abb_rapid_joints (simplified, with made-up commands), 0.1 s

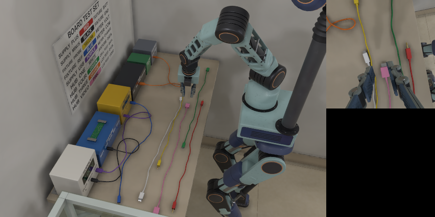R joints -54 38 -64 138 43 27 42, 360 -91 84, 3 -28 -96, -99 -10 -1, 29. Torso joints 359. Base. Camera 165 1074 1074, 19 -70 -68, -96 -27 0
MoveAbsJ [-53.9,38.2,-64.1,137.6,42.8,26.5,41.6], v10, fine, tool0;
g_MoveTo 29.1;
Set_torso [359.3];
Set_base [0.0,0.0,0.0];

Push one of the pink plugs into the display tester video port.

MoveAbsJ [-54.3,38.6,-64.5,137.6,43.8,27.6,41.4], v50, fine, tool0;
Set_base [0.3,0.0,0.0];
